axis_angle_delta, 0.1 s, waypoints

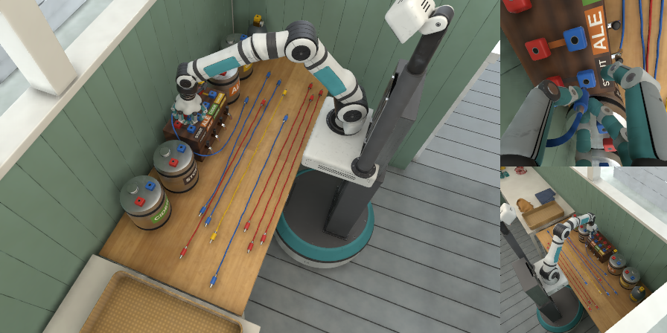R 649 218 249, 11 2 -99, -38 93 -2, 9, tips 0 -17 146, 46 -15 151, 6 8 146, -7 9 146, -52 -17 153. Base. Camera 69 965 1395, 20 -47 -86, -92 -38 0

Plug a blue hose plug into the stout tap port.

position: 0.0 0.1 0.1; rotation: -0.79 -0.61 0.00 0.1; gripper: 2.5; thumb: 0.0 3.4 -2.7; index: 0.0 0.0 0.0; middle: -2.0 -2.8 -2.8; ring: 2.0 -2.6 -2.6; little: 0.0 0.0 0.0
base: 0.0 0.0 0.0
